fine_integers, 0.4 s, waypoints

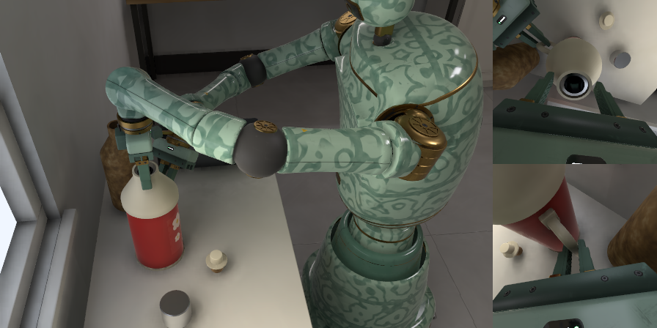R 621 59 840, 38 58 -72, 84 -54 0, 13. L 627 159 991, 0 1 -100, -18 98 1, 72. Base. Camera 441 942 1688, -3 -75 -66, -100 4 0
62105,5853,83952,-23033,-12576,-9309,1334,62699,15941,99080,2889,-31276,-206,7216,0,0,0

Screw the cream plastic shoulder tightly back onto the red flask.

62148,5779,83911,-23043,-12604,-9386,44,62717,15787,99016,16806,-26626,-110,7216,-3,24,2
